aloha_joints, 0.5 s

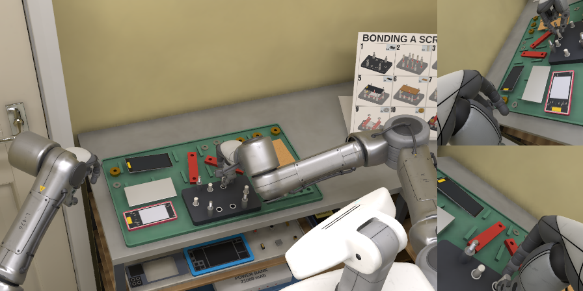R joints 78 41 -79 119 40 -86 98, 637 -12 906, 9 3 -100, 100 1 9, 0, tips 16 38 134, 18 58 136, 7 49 68, -11 47 60. L joints 40 67 -12 115 87 -83 2, 605 337 999, 0 0 -100, -71 71 0, 35, tips 14 -15 126, 16 -86 127, 7 -47 80, -11 -44 71. Torso joints 626. Base. Camera -352 407 2049, 67 -27 -69, -33 -94 5
[0.700, 1.172, -0.214, 2.016, 1.512, -1.452, 0.028, 0.34, 0.014, -0.015, 0.126, 0.016, -0.086, 0.127, 0.007, -0.047, 0.080, -0.011, -0.044, 0.071, 1.364, 0.711, -1.384, 2.071, 0.691, -1.493, 1.711, 0.00, 0.016, 0.038, 0.134, 0.018, 0.058, 0.136, 0.007, 0.049, 0.068, -0.011, 0.047, 0.060, 0.626, 0.000, 0.000, 0.000]

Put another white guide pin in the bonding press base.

[0.700, 1.172, -0.214, 2.016, 1.512, -1.452, 0.028, 0.34, 0.013, -0.015, 0.126, 0.016, -0.086, 0.127, 0.007, -0.047, 0.080, -0.011, -0.043, 0.072, 1.347, 0.709, -1.391, 2.070, 0.666, -1.485, 1.718, 0.00, 0.018, 0.053, 0.129, 0.020, 0.044, 0.130, 0.007, 0.049, 0.068, -0.011, 0.046, 0.061, 0.626, 0.000, 0.000, 0.000]
